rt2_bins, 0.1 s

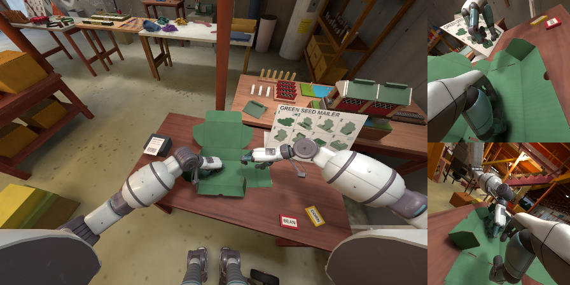R 449 -183 103, 11 29 -95, 14 94 30, 24, tips 24 28 133, 25 89 135, 9 55 93. L 451 1 -2, 1 -1 -100, -42 91 -1, 9, tips 25 -38 130, 26 -80 131, 9 -54 88. Base. Head 0 54. Camera 120 -1 744, 59 0 -81, 0 -100 0

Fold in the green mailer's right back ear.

0 142 120 126 133 117 134 204 128 128 128 128 128 128 128 128 128 128 128 128 128 128 128 226 128 128 128 128 128 128 128 128 128 128 128 128 128 128
